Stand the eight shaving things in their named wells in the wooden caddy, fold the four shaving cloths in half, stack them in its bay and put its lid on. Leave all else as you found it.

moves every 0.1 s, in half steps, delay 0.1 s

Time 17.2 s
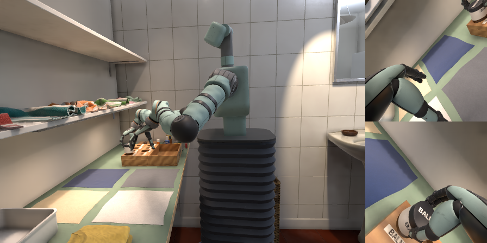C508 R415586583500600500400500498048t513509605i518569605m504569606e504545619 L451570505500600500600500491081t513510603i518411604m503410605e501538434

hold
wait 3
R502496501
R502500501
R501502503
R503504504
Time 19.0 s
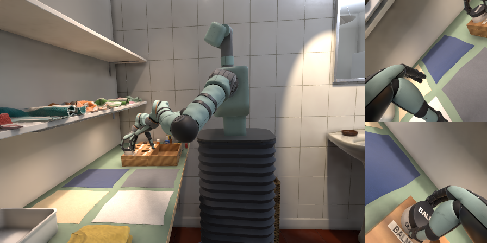C508 R415592584500600500400500498048t513509605i518569605m504569606e505546618 L451570505500600500600500491081t513510603i518411604m503410605e501538434

R503506502
R502504501
R502502501
hold
R503500502
hold
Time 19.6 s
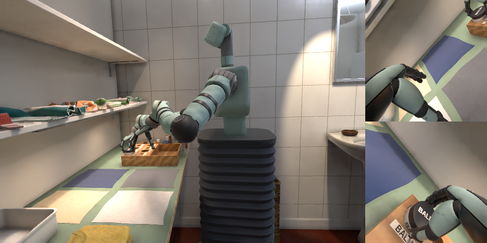C508 R415594584500600500400500498048t513508605i517569606m503569606e505547617 L451570505500600500600500491081t513510603i518411604m503410605e501538434

hold
Rt500511499i499494500m500495499
R503498502t500503500i500498500m500498500
Rt500499500i500501500m500501500
Rt500499500i500501500m500501500
Rt500498500i500502500m500502500
R502496501t500498500i500502500m500503500
Rt500494500i500506500m500507500
R502492501i500506500
R503484502t500496500
R503470502
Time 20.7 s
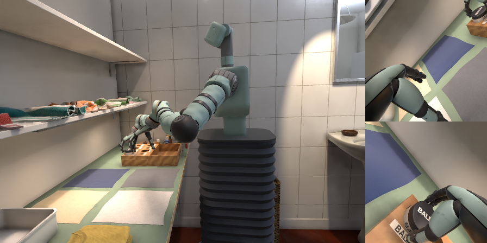C508 R415594584500600500400500498062t513502605i518576606m503576606e505546617 L451570505500600500600500491081t513510603i518411604m503410605e501538434

R503448502
R511436509t500501500m500499500
R529440526500502500500t500506500i500497500m500498499e514500537
R547454542500504500500t500502500i500498500m500498500
R561474555500506500500t500504500i500497500
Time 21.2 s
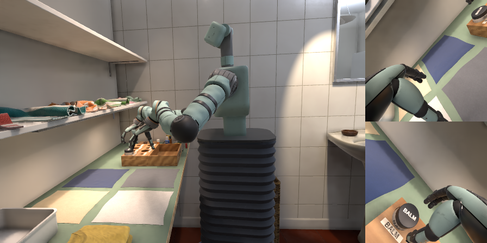C508 R419580588500600500400500499060t513503605i518576606m503576605e506546623 L451570505500600500600500491081t513510603i518411604m503410605e501538434

R569490561500506500500t499500500i500500499m500499500
R571496562501506498500t500503500i500498500m500499500
R569498561501506498500t499500500i500499500
R569498561499506497500t500503500i500497500m500499500
R569496561499506497500t500500499i500499500m500499500
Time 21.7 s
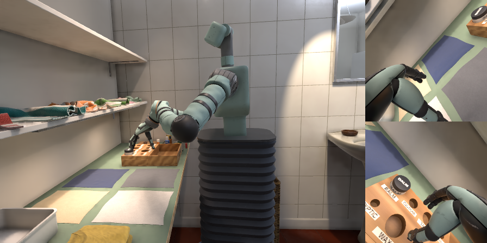C508 R437578604499600500400499505056t513506605i518574605m503575605e521553637 L451570505500600500600500491081t513510603i518411604m503410605e501538434

R571498562501506498500t500503500i500498500m500499500
R571498562501506498500t500500499m500499500
R569498561499506497500t500503500i500497500m500499500
R568498563498506499500t500508500i500494500m500497500
R568498563500506500500t500501500i500499500m500497500
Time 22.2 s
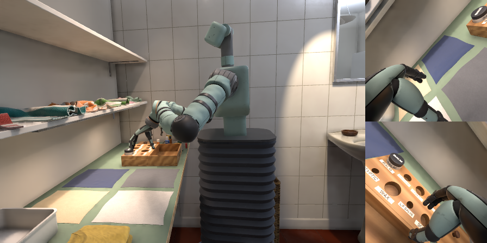C508 R456577621500600500401500510052t513508604i518571605m503573605e540555650 L451570505500600500600500491081t513510603i518411604m503410605e501538434

R569500561501506498500i500499500m500497500
R568502563501506498500t500497500i500501500m500498500
R565502564500506500500t500499500m500498500
R565504564500508500500
R565504564501508498500t500502500i500499500
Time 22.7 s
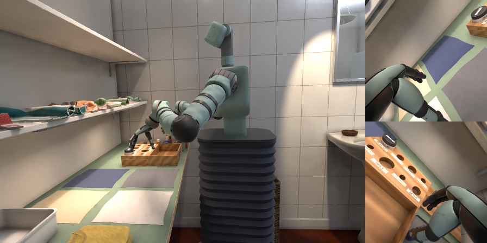C508 R474578639499600500401499516048t513509604i518569605m503570605e563550661 L451570505500600500600500491081t513510603i518411604m503410605e501538434

R563506563501506498500t500501500m500499500
R563506563500506500500t500502500
R563506563500508500500i500499500m500499500
R563508563501508498500t500502500i500499500
R563510563501508498500t500507500i500496500m500498500
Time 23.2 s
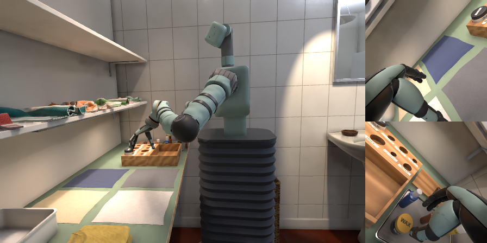C508 R491580657499600500403500523045t513511604i518568605m503569605e585541664 L451570505500600500600500491081t513510603i518411604m503410605e501538434

R559516558t500501500i500499500m500499500
R545532546500504500500m500499500
R532544529500504500500e524518477
R516546513
R503538502503502499500
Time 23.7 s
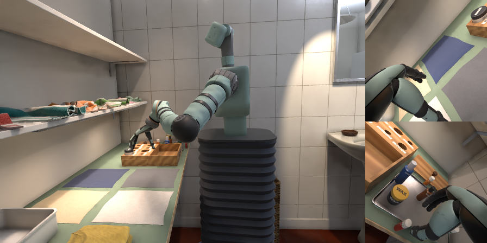C508 R503590670500600499404500527042t513512604i518567605m504567605e599539660 L451570505500600500600500491081t513510603i518411604m503410605e501538434

R501524498
R501512498
hold
R501498498
hold
hold
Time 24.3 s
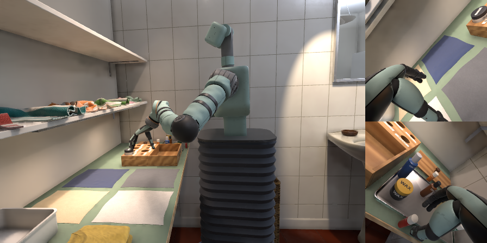C508 R503595670500600500404500528042t513512604i518567605m504567605e599542658 L451570506500600500600500491081t513510603i518411604m503410605e501538434

hold
hold
R499496497
hold
R499496497
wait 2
R503500499
R503502499m500499500
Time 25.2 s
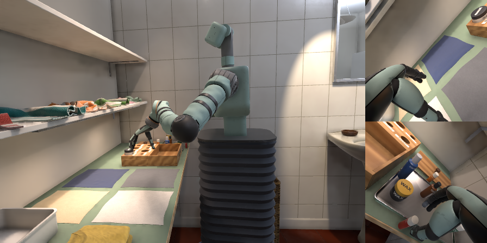C508 R503595670500600500404500528042t513512604i518567605m504567605e598542658 L451570505500600500600500491081t513510603i518411604m503410605e501538434

R501506498
R501510498
R501512498t500505500i500497500m500498500
R501516498t500502500i500498500m500498500
R503516499t500503500i500498500
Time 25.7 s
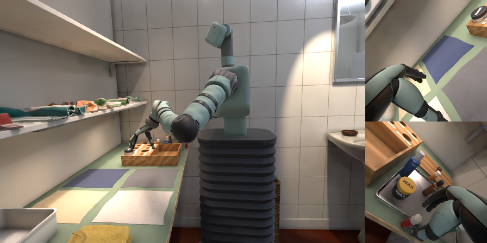C508 R503598670500600500404500527039t513514604i518566605m504566605e598543657 L451570505500600500600500491081t513510603i518411604m503410605e501538434

R503514499t500508499i500494499m500496499
R501514498t500501500i500498500m500499500
R500514500t500506499i500495499m500497499
R500510500t500497500i500501500m500500501
R501506498t500499500
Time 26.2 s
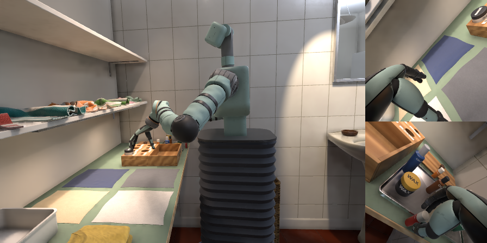C508 R503603670500600500404500528030t513519604i518561605m504563605e597546656 L451570505500600500600500491081t513510603i518411604m503410605e501538434

R503504499t500497501i500502501
hold
R501498498m500499499
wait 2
Rt500503500i500496500m500497500
Rt500509500i500491500m500492501
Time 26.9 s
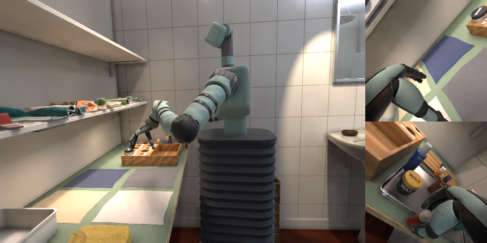C508 R503604670500600500404500528033t513517605i518562606m504562605e597547655 L451570505500600500600500491081t513510603i518411604m503410605e501538434

Rt500513500i500487500m500489501
Rt500512500i500488500m500488500
Rt500504499i500496499m500498499
Rt501508497i500494497m500497498
Rt501513496i500492497m500497498
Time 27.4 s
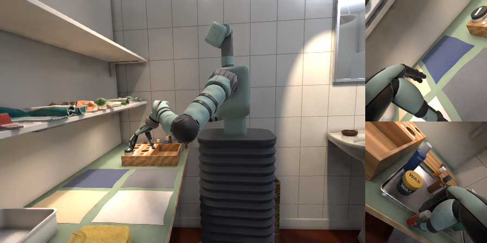C508 R503604670500600500404500528013t513526605i518551606m504552606e597547655 L451570505500600500600500491081t513510603i518411604m503410605e501538434

hold
Rt501511497
Rt501508497i499494498
hold
Rt501506498i499495498m500497499
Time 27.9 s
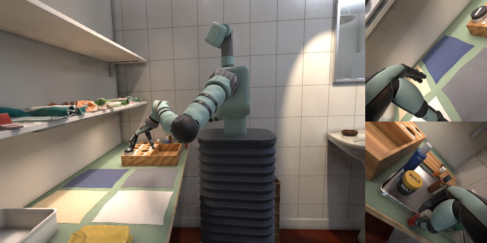C508 R503604670500600500404500528010t513528604i518550605m503552605e597547655 L451570505500600500600500491081t513510603i518411604m503410605e501538434

hold
hold
R500488500
R500474500
R501454498
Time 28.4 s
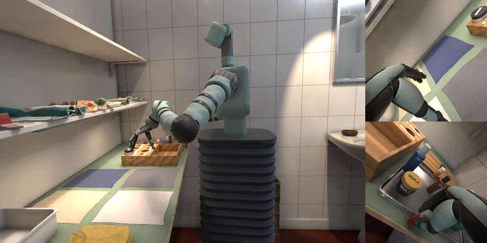C508 R503602670500600500404500528010t513528604i518550605m503551605e597545656 L451570506500600500600500491081t513510603i518411604m503410605e501538434

R501438498
R499424497
R494416490t501509497i499494498
R480428470500496500500t501510497m501497499
R467448449t501511497i499493498
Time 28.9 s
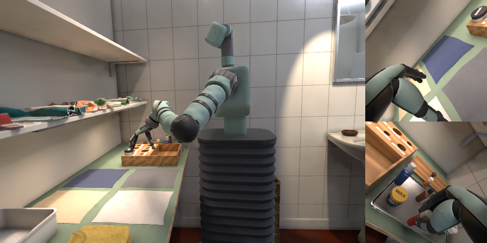C508 R501583667500600500404500527010t513528604i518550605m503551605e597536663 L451570506500600500600500491081t513510603i518411604m503410605e501538434

R458470435498494499500e453516510
R453486428498494499500
R451492424500494500500m500496498
R452494425499494502500
R452494425499494502500
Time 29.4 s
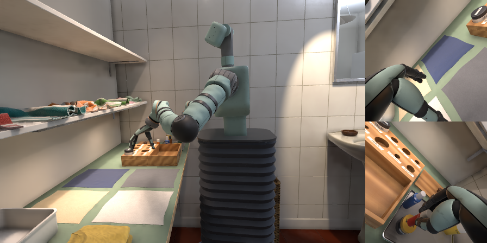C508 R488579647500600500402500522010t513528604i517550605m504551605e581544664 L451570506500600500600500491081t513510603i518411604m503410605e501538434

R452494425500494500500
R452494425500494500500
R451496427499494502500
R449496428499494502500
R448496430498494499500
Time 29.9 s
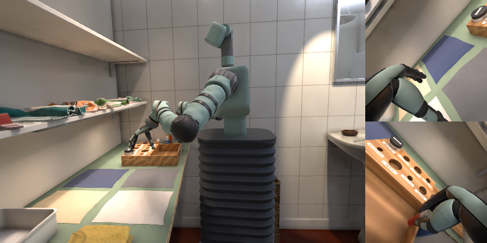C508 R474579627500600501401500516010t513528604i517550605m503551605e560553658 L451570505500600500600500491081t513510603i518411604m503410605e501538434

R447496431498494499500e425528458
R447498431499494502500
R446498433499494502500
R443498434499494502500
R443500434499494502500
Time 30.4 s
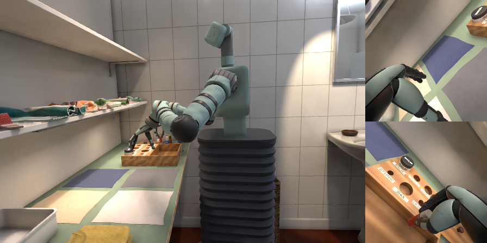C508 R459579610501600500401501511010t513528604i517550605m503551605e543558648 L451570505500600500600500491081t513510603i518411604m503410605e501538434

R445500435
R445498435499496502500
R444500437499494502500
R448502441499494502500t500510496
R454504447
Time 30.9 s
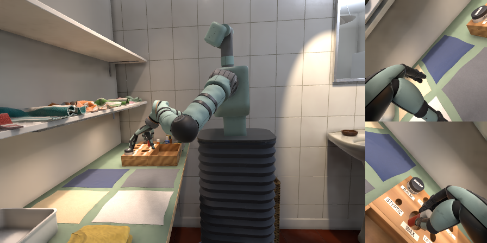C508 R443580591500600500400500507010t513528604i517550605m503551605e525558634 L451570505500600500600500491081t513510603i518411604m503410605e501538434

R465512460499498502500
R478520474
R487518486
R495512493
hold
